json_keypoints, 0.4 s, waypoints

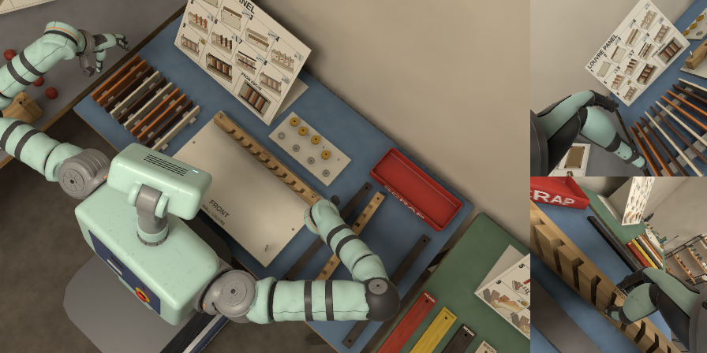R 406 -342 854, 0 0 -100, 8 -100 0, 18, tips 13 25 104, 18 56 105, 4 56 105. L 329 454 1061, 0 0 -100, -100 0 0, 81, tips 13 10 103, 18 -89 104, 3 -90 105. Base. Camera 6 -306 2305, 27 18 -95, 67 -74 5
{"right": {"points": [406.2, -342.1, 973.7, 404.9, -323.3, 853.7, 408.1, -361.1, 853.8], "thumb": [13.2, 25.5, 104.0], "index": [18.1, 55.7, 104.9], "middle": [3.6, 56.3, 105.4]}, "left": {"points": [329.3, 454.0, 1180.9, 278.7, 453.9, 1061.0, 379.3, 453.8, 1060.8], "thumb": [12.7, 10.3, 103.3], "index": [17.8, -89.0, 104.3], "middle": [3.5, -89.5, 105.3]}, "base": [0.0, 0.0, 0.000]}

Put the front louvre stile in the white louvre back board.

{"right": {"points": [403.3, -331.6, 1065.0, 403.0, -320.1, 945.0, 404.2, -343.4, 945.0], "thumb": [15.0, 46.0, 96.5], "index": [17.4, 42.4, 100.4], "middle": [3.8, 47.3, 102.2]}, "left": {"points": [328.6, 453.7, 1181.2, 278.2, 453.7, 1061.2, 378.8, 453.6, 1061.2]}}
